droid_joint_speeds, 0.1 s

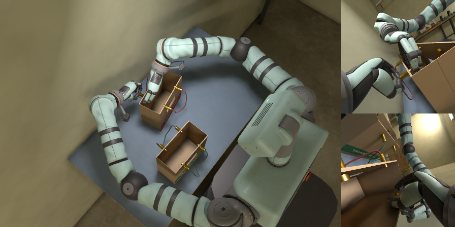R joints 84 40 -49 79 133 -77 -47, 572 10 173, 24 32 -92, -38 90 21, 30, tips 16 20 103, 18 61 105, 5 65 105. L joints 81 35 -40 61 139 -84 -21, 611 18 162, -17 -41 -90, -18 91 -38, 0, tips 14 -33 90, 16 -43 91, 5 -36 60. Torso joints 174. Base. Camera 172 406 1310, 23 -31 -92, -80 -60 0

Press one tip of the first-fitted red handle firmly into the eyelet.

[0.02, -0.03, 0.00, -0.08, 0.02, -0.03, -0.04, 0.59, -0.004, 0.012, 0.007, 0.000, 0.000, 0.000, 0.003, 0.036, 0.010, -0.02, 0.02, 0.00, 0.06, -0.02, 0.02, 0.03, 1.00, 0.000, 0.000, 0.000, 0.000, 0.000, 0.000, 0.000, 0.000, 0.000, 0.000, 0.000, 0.000, 0.00]
